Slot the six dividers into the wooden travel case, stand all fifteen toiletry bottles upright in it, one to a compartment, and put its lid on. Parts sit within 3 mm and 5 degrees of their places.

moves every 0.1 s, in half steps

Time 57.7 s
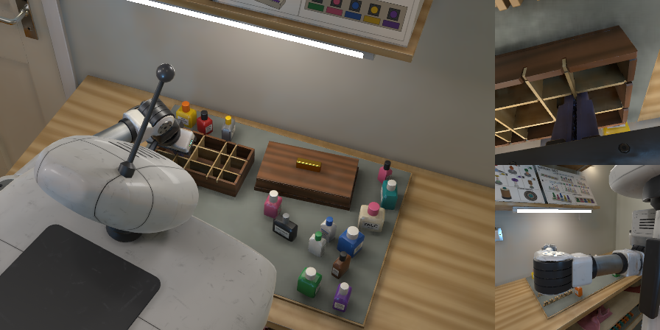C548 R466816534515591539407500537002e396755445

hold
hold
hold
hold
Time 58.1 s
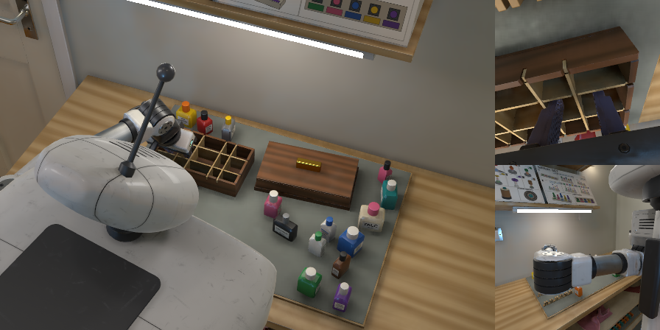C548 R466817534515591538407500537036e397755445

hold
hold
R500496500
R500482500
R502468499
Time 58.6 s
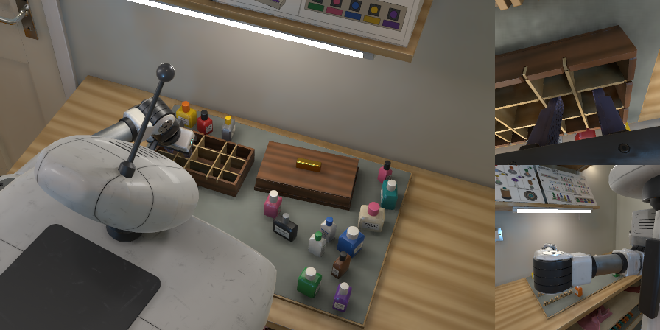C548 R466816534515591538407500537036e397754445

R515462493498498501500
R533464484496496501500
R561476475494494502500
R587488465491490502500
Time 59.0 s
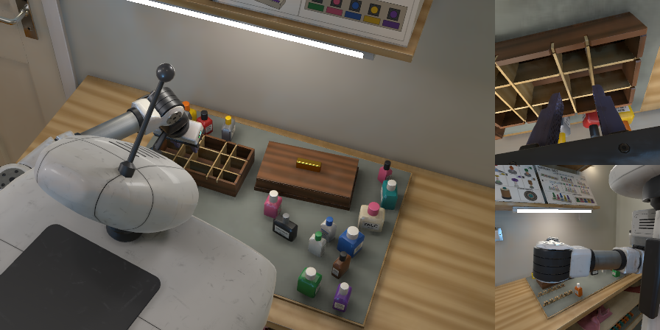C548 R473808531513592536406500534036e400749448

R599494458490488503500
R602496455490488503500
R602494455490490503500e564482562
R602494455490490503500e568486561
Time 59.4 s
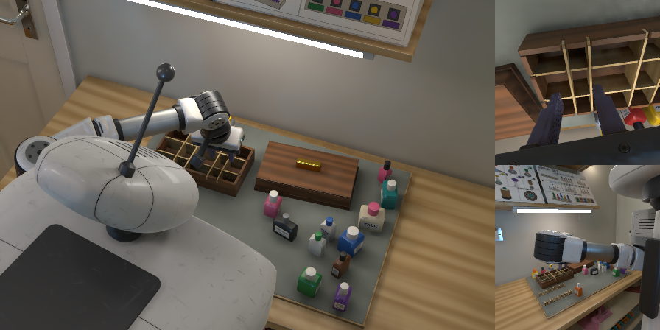C548 R492807523509595531404500526036e411743461

R602494455488488501500
R604494457488488501500
R604494457488488501500
R602494455488490501500
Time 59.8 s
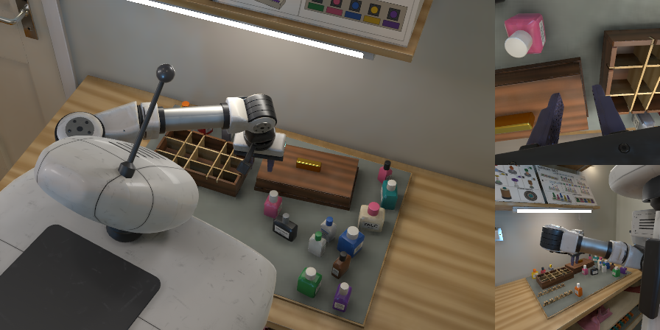C548 R514806514504597523402500518036e429740473

R602494455488490501500
R602494455490488500500
R602494455490488500500
R602494455488490501500
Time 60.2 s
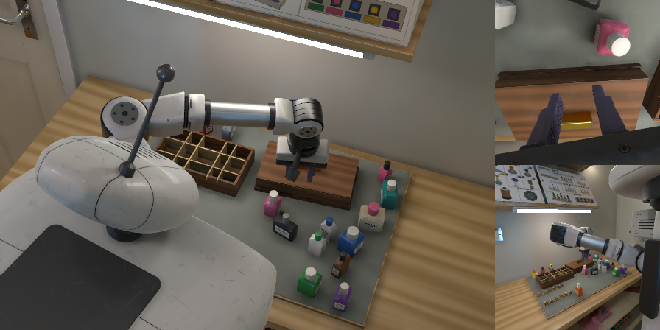C548 R540804503501599514400500508036e450738482

R602494455488490501500
R602494455489488499500
R602494455489488499500
R599496458489490499500
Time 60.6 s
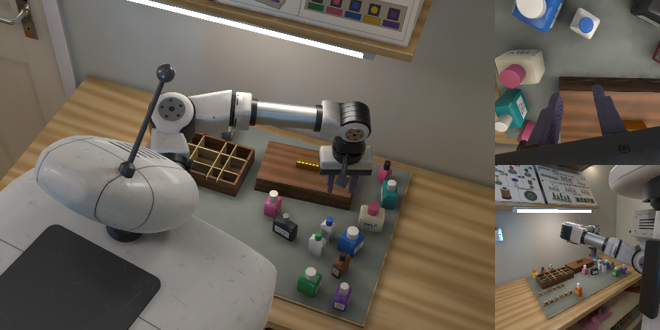C548 R562803494500600506400500499036e472739486

R584500462492492499500
R568506470494492499500
R545510480496494498500
R525512490
